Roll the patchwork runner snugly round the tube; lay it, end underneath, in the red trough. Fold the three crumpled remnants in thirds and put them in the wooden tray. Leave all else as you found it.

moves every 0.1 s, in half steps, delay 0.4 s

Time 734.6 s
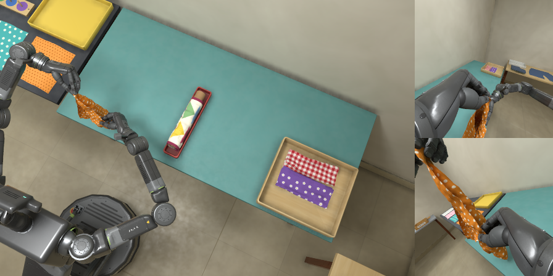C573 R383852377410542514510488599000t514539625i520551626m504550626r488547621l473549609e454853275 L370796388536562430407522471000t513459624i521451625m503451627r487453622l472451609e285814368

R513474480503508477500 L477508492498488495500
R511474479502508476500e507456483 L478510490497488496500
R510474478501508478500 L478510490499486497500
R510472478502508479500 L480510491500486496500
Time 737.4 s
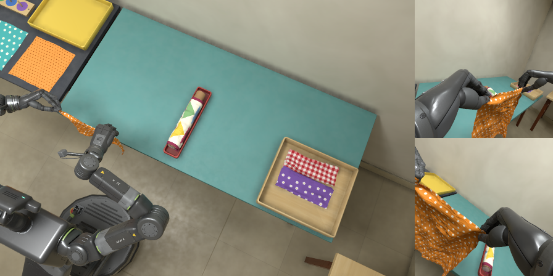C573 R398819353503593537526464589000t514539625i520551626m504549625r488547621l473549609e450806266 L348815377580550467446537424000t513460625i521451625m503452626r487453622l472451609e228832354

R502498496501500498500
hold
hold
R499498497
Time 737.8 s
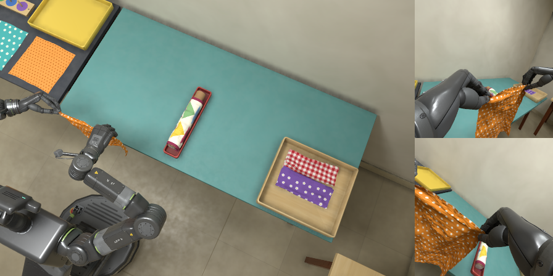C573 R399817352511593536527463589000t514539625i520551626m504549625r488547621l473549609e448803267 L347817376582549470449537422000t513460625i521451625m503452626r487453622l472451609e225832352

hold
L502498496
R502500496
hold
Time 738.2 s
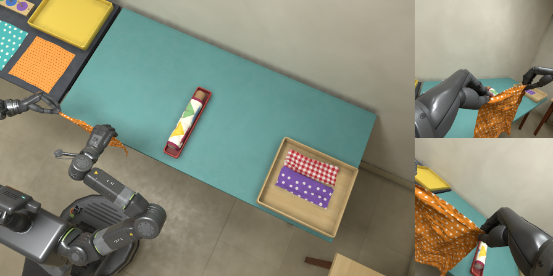C573 R399817352512593536527462589000t514539625i520551626m504549625r488547621l473549609e448803266 L348817376582549470449537422000t513460625i521451625m503452626r487453622l472451609e225832352

hold
hold
hold
hold
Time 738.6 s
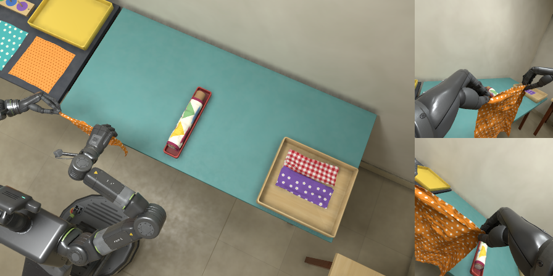C573 R399817352512593536527462589000t514539625i520551626m504549625r488547621l473549609e448803267 L348817376582549470449537422000t513460625i521451625m503452627r487453622l472451609e226832352

L502498496
hold
hold
hold
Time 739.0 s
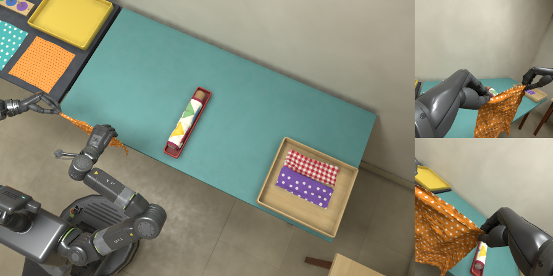C573 R399817352511593536527462589000t514539625i520551626m504549625r488547621l473549609e449803266 L348817376582549470449537422000t513459625i521451625m503451627r487453622l472451609e226832352

hold
R500512496499500502500 L499512497
R500528496 L499530497
R502552496497500501500 L498552499499500502500
R503566499496500503500e512524499 L500566500496500503500
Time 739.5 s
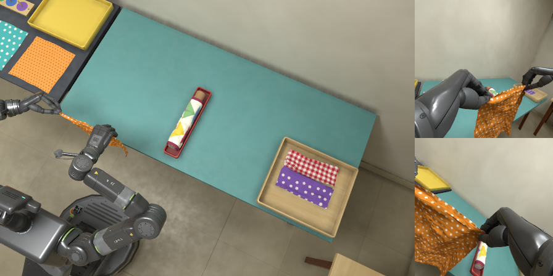C573 R399817352511593536527462589000t514539625i520551626m504549625r488547621l473549609e449803266 L348817376582549470449537422000t513459625i521451625m503451627r487453622l472451609e226832352

R503572499496500503500e511526501 L502574501
R504572502496500503500e510526503 L503574504496498503500
R505570507 L503570506
R508568511495500502500 L505568512498498504500
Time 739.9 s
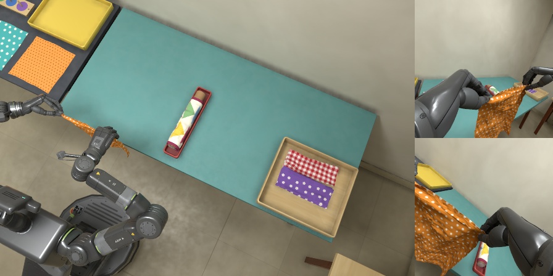C573 R399824352511593535527464589000t514539625i520551626m504549625r488547621l473549609e450805267 L348824376582549470449536422000t512459625i521451625m503452627r487453622l472451609e225834351

R510562519 L510564519496498503500e510506507
R514556525495500502500 L514556525496498503500e514506512
R518544535 L517544532498498504500
R519534540497500501500 L519534540498496504500
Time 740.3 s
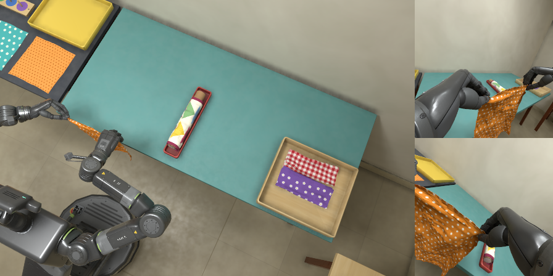C573 R400839353509594532528466590000t514539625i520551626m504549625r488547621l473549609e452811267 L348839378581550469449534421000t513459625i521450625m503451627r487453622l472451609e223838350

R523524546497500501500 L523522546498496504500
R525518550497500501500 L524516552500496504500
R526514553496500503500 L526512553500496504500
R526512553496500503500e492508523 L526510553500496504500
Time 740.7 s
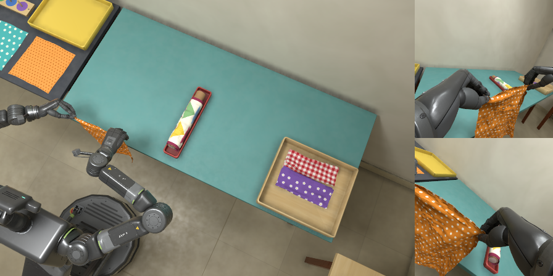C573 R403850359508595529528470591000t514539625i520551626m504549625r488547621l473549609e453816270 L351850383581551469450531419000t513459624i521450625m503451627r487453622l472451609e226840352

R526512553497500501500e489502524 L524512552500496504500
R524514552497500501500 L524514552501496503500
R524518549497500501500 L524518549
R523522546497500501500 L523524546499496502500
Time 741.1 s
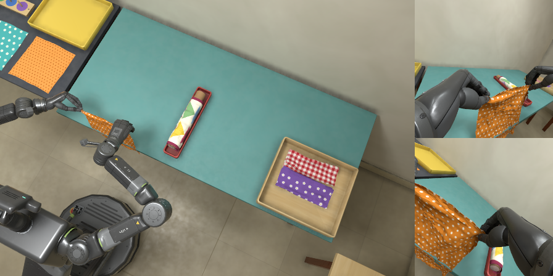C573 R408854369507596526528473592000t514539625i520551626m504549625r488547621l473549609e452820275 L356854394580552471451529418000t512459624i521450625m503451627r487453622l472451609e232842358

R524526545 L522526544
R522528544498500499500 L522526544502496501500
R522528544497500501500 L522528544e538522514
R520528543 L520528543502496501500
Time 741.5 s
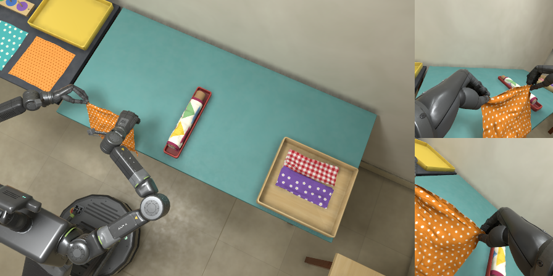C573 R413858380506597524528475593000t514539625i520551626m504549625r488547621l473549609e450821280 L361858405580554472452528417000t512459624i521450625m503451627r487453622l472451609e240845362

R521528541499500502500 L521528541
R521530541497500501500 L519528540
R519528540 L519530540502498501500
R519530537e482516529 L518528539502496501500
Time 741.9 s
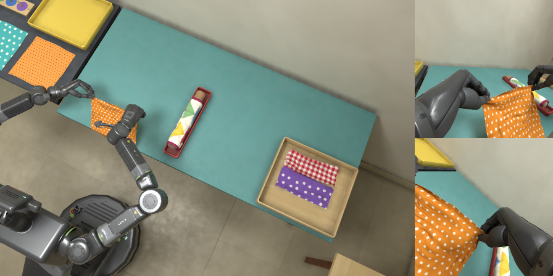C573 R417863389506597522528478593000t514539625i520551626m504549625r488547621l473549609e447824286 L365864414580554474453528416000t512459624i521451625m503451627r487453622l472451609e247849365

R517530536e481514526 L518528535501496503500
R519530533 L517530532501496503500
R515530531 L517528532502496501500
R515532531 L515532531502496501500
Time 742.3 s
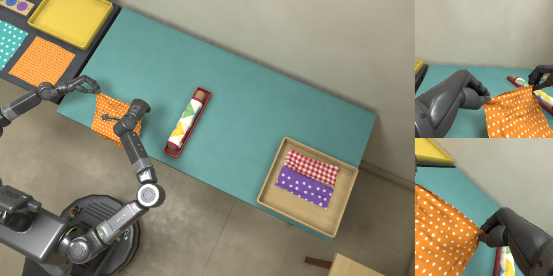C573 R421870398505598520528479594000t514539625i520551626m504549625r488547621l473549609e444828291 L369870422580555475454528416000t513459625i521451625m503451627r487453622l472451609e255855367

R515530531500500500500 L515530531502496501500
R515528531 L516528529501496503500
R514528528 L514528528501496503500
R513526527 L514526528503496504500
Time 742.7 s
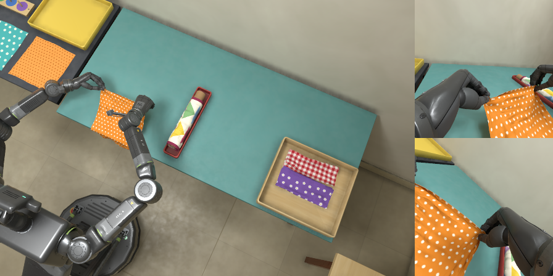C573 R424876405506598520528479594000t514539625i520551626m504549625r488547621l473549609e441831296 L372876429580556477456528415000t512459625i521451625m503451627r487453622l472451609e263859368

R514524525 L514524525503496504500
R512522524 L513520523503496504500
R513520523 L513518523503496504500
R512520520 L512518520503496504500
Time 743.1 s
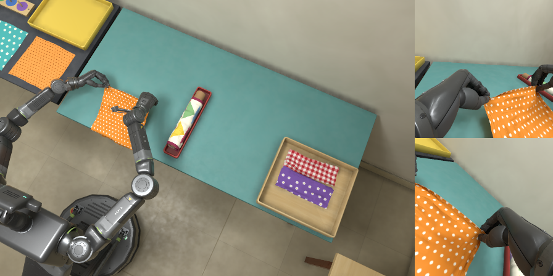C573 R427883411505598520528480594000t514539625i520551626m504549625r488547621l473549609e437836301 L375883436579557479458528414000t513460625i521451625m503451627r487453622l472451609e271863369

R510516519 L510514519503498504500
R508516515 L509514516503498504500
R505510512 L508508511
R505506507 L504506505501498503500
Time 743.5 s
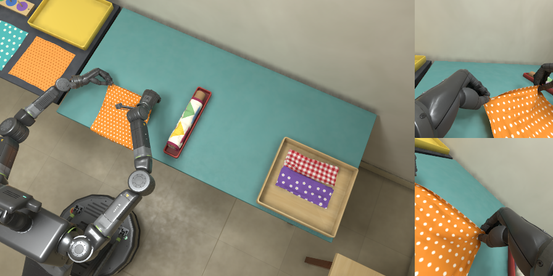C573 R430888417505598520528480594000t514539625i520551626m504549625r488547621l473549609e432839305 L378888441578560482459528413000t512459625i521451625m503451627r487453622l472451609e279865369

L501500503
hold
hold
hold
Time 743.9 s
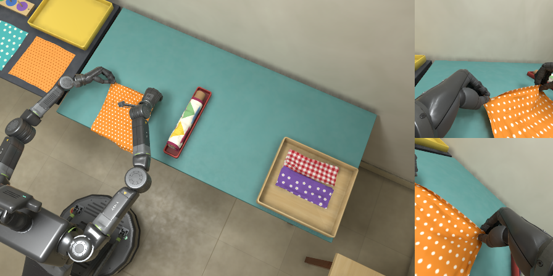C573 R431891420505598520528480594000t514539625i520551626m504549625r488547621l473549609e428842308 L379891445577561483459528413000t512459624i521451625m503451627r487453622l472451609e287865368

hold
hold
hold
hold
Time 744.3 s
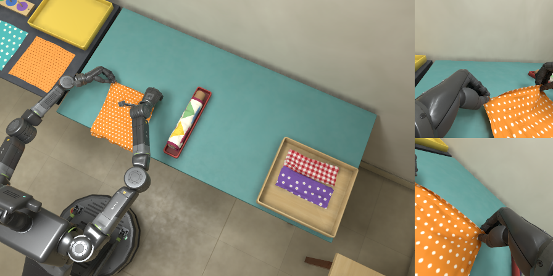C573 R431891421505598520528479594000t514539625i520551626m504549625r488547621l473549609e427843309 L380891445577562484459528413000t512459624i521451625m503451627r487453622l472451609e288864368

R500496496 L498496495
hold
hold
hold
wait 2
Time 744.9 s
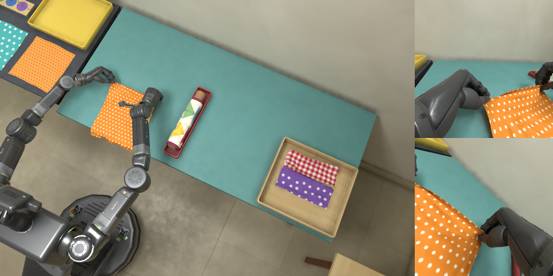C573 R431891421505598520529479594000t514539625i520551626m504549625r488547621l473549609e427843309 L380891445577562484460528413000t512459624i521451625m503451627r487453622l472451609e288864368

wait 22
R499498497 L499496497
R501500498 L500498500
L501498503503500499500
R502500501 L503500504503498499500
R502500501 L501500503
R502502501 L501500503502498501500
R503500499 L501500503
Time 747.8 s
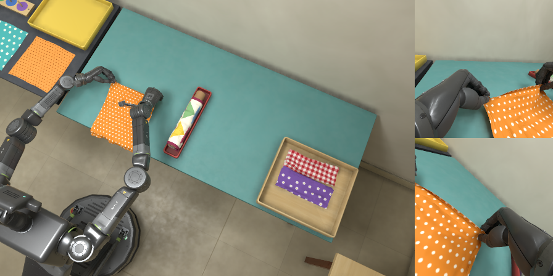C573 R432891421506598520529479594000t514539625i520551626m504549625r488547621l473549609e427843309 L380891446577562484459528413000t512459624i521451625m503451627r487453622l472451609e288864368

R503500499501500498500 L504500502502498501500
R501498498 L502498501502498501500
hold
L499496497
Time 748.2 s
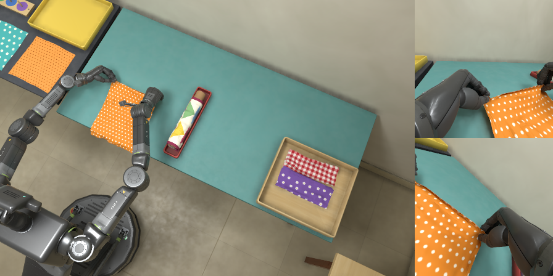C573 R432892422505598520529479594000t514540625i520551626m504549625r488547621l473549609e426843310 L380892447577562486461529413000t512459624i521450625m503451627r487453622l472451609e291864368

hold
hold
hold
hold
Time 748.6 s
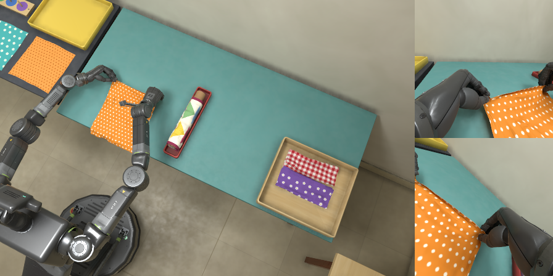C573 R432892422506598520528479594000t514539625i520551626m504549625r488547621l473549609e425844310 L381892448577563487461529413000t512459624i521450625m503451627r487453622l472451609e292864368

R499498497
hold
R499498497
hold
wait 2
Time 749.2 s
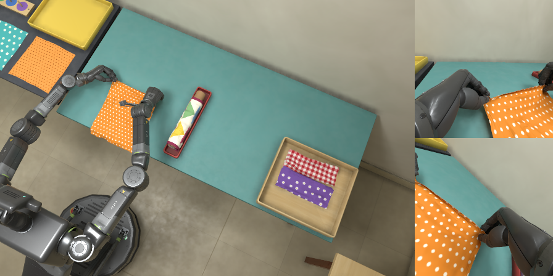C573 R432892422506598520528479594000t514539625i520551626m504549625r488547621l473549609e425844310 L381892448577563487461530413000t512459624i521450625m503451627r487453622l472451609e293864368

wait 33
R499492493 L498490492
R498484490503500499500 L497482489
R497476485 L495474484501502503500
R495474479505500498500e525480484 L493468478e465484511
R494476474505500498500 L492470473503502504500
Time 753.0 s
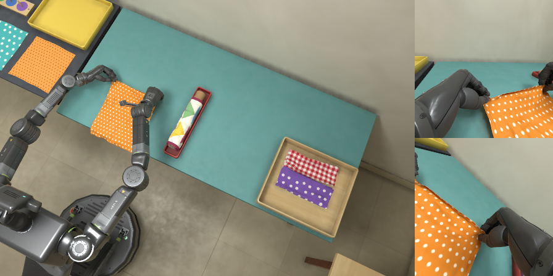C573 R432892422506598520528479594000t514539625i520551626m504549625r488547621l473549609e425844310 L381892448577563487461529413000t512459624i521450625m503451627r487453622l472451609e293864368

R490480472505500498500 L489476469
R487484468504500500500 L487482466504502500500
R488488467504500500500 L486486463
R488490464505500498500 L484488462503502499500
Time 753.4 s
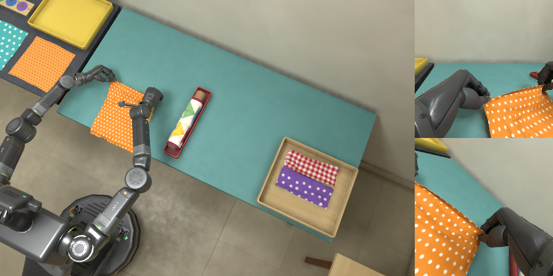C573 R432889420507597522528477593000t514539625i520551626m504549625r488547621l473549609e429841308 L380889446576563486460529413000t512459624i521450625m503451627r487453622l472451609e287863369

R488492464 L487488461503502499500
R487494466503500499500 L486492463504502500500
R487498466504500500500 L486496463504500500500
R485504465505500498500 L484500462504500500500
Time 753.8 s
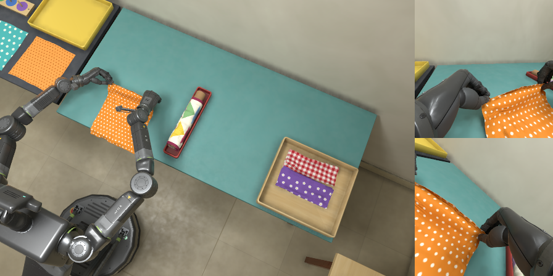C573 R430886415508596526528473592000t514539625i520551626m504549625r488547621l473549609e436838302 L378885440576564487459531414000t512459624i521450625m503451627r487453622l472451609e276861370

R486506463505500498500 L485502460504502500500e464478499
R486508463505500498500e519504478 L487504461506502501500e469472499
R487508466505500498500 L486504463506500501500e473468499
R487508468505500498500 L487506466e479466500
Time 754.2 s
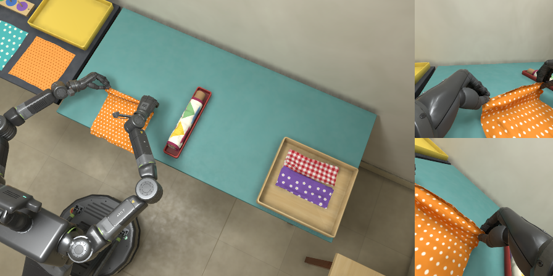C573 R428885408509595528528470591000t514539625i520551626m504549625r488547621l473549609e441838297 L375884433576564489459533415000t513459624i521450625m503451627r487453622l472451609e267858369

R488508471 L489506469504500502500e484474500
R490512472503500499500 L490510468504502502500
R489512474505500498500 L491512466504502500500
R487516470505500498500 L487516466504500500500
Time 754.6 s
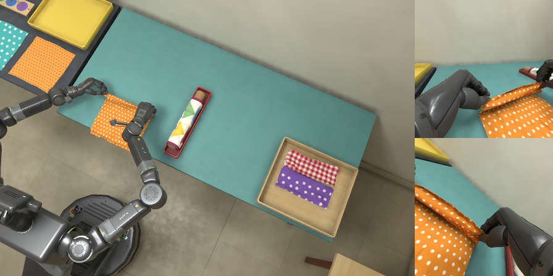C573 R425887402510594532528466590000t514539625i520551626m504549625r488547621l473549609e445839291 L372886426575565491458536417000t513459624i521450625m503451627r487453622l472451609e260853369

R487518468505500498500 L486518467504500500500
R487520470505500498500 L487516468506500501500
R488524471 L489518469505500503500
R487524473503500499500 L488520471
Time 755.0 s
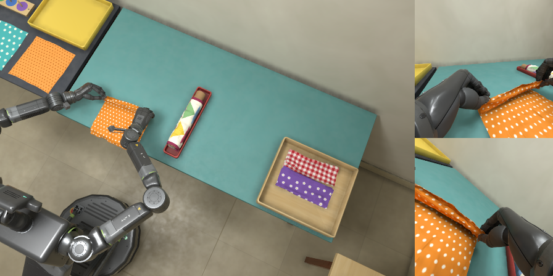C573 R423889397511593535527463589000t514539625i520551626m504549625r488547621l473549609e448842288 L370888421575566492457538418000t512459624i521450625m503451627r487453622l472451609e256853368

R491520475 L488516476502500501500
R493516480e505506491 L491514479502500501500
R492514485 L493510483
R496508491 L497506489502500501500
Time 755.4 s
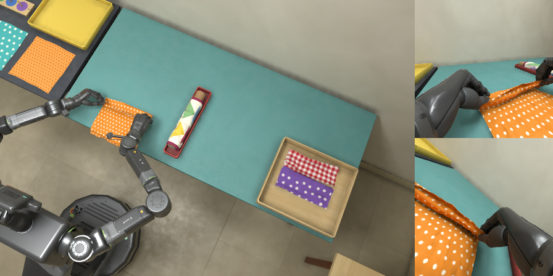C573 R420894391512592538527460588000t514539625i520551626m504549625r488547621l473549609e450846284 L367892415574567494457540419000t512459624i521450625m503451627r487453622l472451609e251864364

R498504495
R500500496
hold
hold
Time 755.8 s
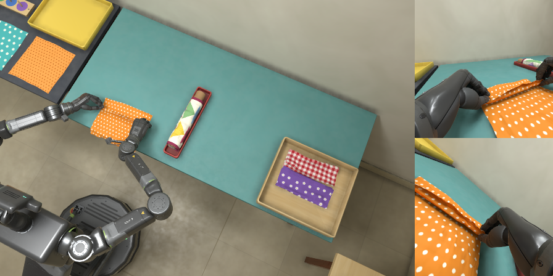C573 R418897387512591539527459587000t514539625i520551626m504549625r488547621l473549609e451848283 L365895411574567495457541419000t513459624i521450625m503451627r487453622l472451609e248869361

hold
L499498497
hold
R500496500
L501498498
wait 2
L499498497
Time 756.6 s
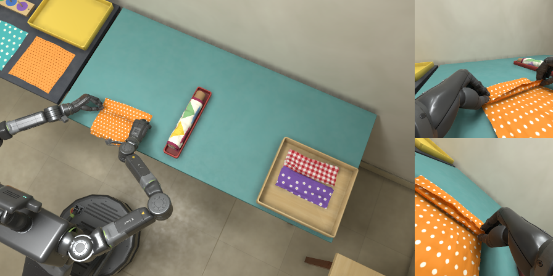C573 R418898386512592538527460587000t514539625i520551626m504549625r488547621l473549609e451848282 L365896411574567495457541419000t513459624i521450625m503451627r487453622l472451609e248869361

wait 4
L501496498
L502492501
R501496498502498501500 L501488503498500499500
R501494498 L502486505
R501494498 L503488506499502497500
R500494500 L505490507499502497500
